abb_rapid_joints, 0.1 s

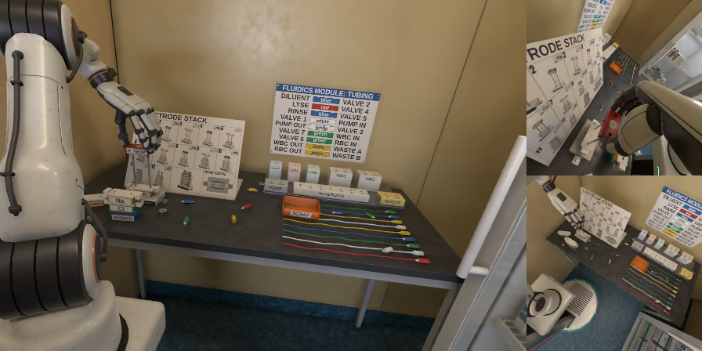R joints -28 26 75 -73 121 78, 612 149 202, 0 0 -100, -2 -100 0, 69, tips 24 27 179, 32 118 179, 6 118 180, -18 123 173, -39 126 155. Torso joints 463. Base. Camera -233 -302 500, 92 4 -39, 8 -99 9
MoveAbsJ [-27.8,26.1,74.8,-73.3,120.7,78.4], vmax, fine, tool0;
g_MoveTo 69.3;
Set_thumb [23.8,27.4,178.7];
Set_index [31.7,117.7,178.9];
Set_middle [5.5,118.2,179.7];
Set_ring [-17.9,123.4,172.8];
Set_little [-39.3,126.3,155.2];
Set_torso [462.9];
Set_base [0.0,0.0,0.0];

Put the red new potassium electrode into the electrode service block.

MoveAbsJ [-27.8,26.2,75.1,-73.0,120.2,78.9], vmax, fine, tool0;
g_MoveTo 54.4;
Set_thumb [23.9,41.2,177.0];
Set_index [31.2,110.4,178.4];
Set_middle [5.7,112.3,179.1];
Set_ring [-17.9,123.5,172.8];
Set_little [-39.1,127.0,154.7];
Set_base [0.0,-0.2,0.0];
